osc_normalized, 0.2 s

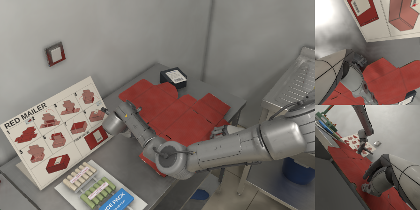R 427 -31 16, 63 17 -76, 65 42 64, 12, tips 16 37 134, 25 66 136, 7 66 136, -11 67 131. L 761 136 86, 13 -98 -15, -12 -17 98, 104, tips 9 10 133, 25 -112 135, 7 -113 135, -11 -113 131. Base. Camera 68 854 1001, 48 -60 -64, -78 -62 1

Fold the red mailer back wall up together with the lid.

[0.000, -0.003, 0.026, 0.000, 0.000, 0.000, 0.54, 0.000, -0.009, -0.003, 0.000, 0.000, 0.000, 0.000, 0.000, 0.000, 0.000, 0.000, 0.000, 0.006, -0.198, 0.011, -0.088, -0.013, 0.000, -1.00, 0.000, 0.000, 0.000, 0.000, 0.000, 0.000, 0.000, 0.000, 0.000, 0.000, 0.000, 0.000, 0.000, 0.000, 0.000]
